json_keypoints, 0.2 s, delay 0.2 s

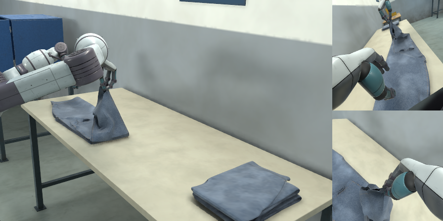R 777 -35 243, -8 -1 -100, 99 13 -8, 0, tips 19 51 153, 31 65 156, 6 59 151. L 781 436 143, -15 -18 -97, -33 93 -13, 62, tips 22 -17 154, 30 -99 155, 6 -99 155. Base. Camera -68 -1657 733, 58 75 -32, 80 -60 3
{"right": {"points": [787.4, -34.4, 363.0, 767.4, -36.5, 244.3, 787.1, -33.9, 242.6], "thumb": [18.7, 50.9, 153.3], "index": [30.8, 64.6, 155.6], "middle": [5.9, 58.7, 151.2]}, "left": {"points": [798.8, 457.8, 259.7, 767.1, 473.8, 138.0, 794.3, 397.5, 148.2], "thumb": [21.6, -17.1, 153.5], "index": [29.9, -99.0, 154.6], "middle": [5.9, -99.3, 154.6]}, "base": [0.0, 0.0, 0.000]}

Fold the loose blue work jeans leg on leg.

{"right": {"points": [787.3, -34.4, 363.1, 767.4, -36.5, 244.4, 787.2, -33.8, 242.7], "thumb": [25.4, 85.2, 137.6], "index": [28.1, 38.4, 143.5], "middle": [6.8, 53.8, 148.8]}, "left": {"points": [805.7, 402.4, 271.6, 755.9, 402.9, 155.0, 801.8, 335.8, 163.8], "thumb": [21.7, -16.8, 153.5], "index": [29.9, -99.2, 154.6], "middle": [6.0, -98.9, 154.6]}}
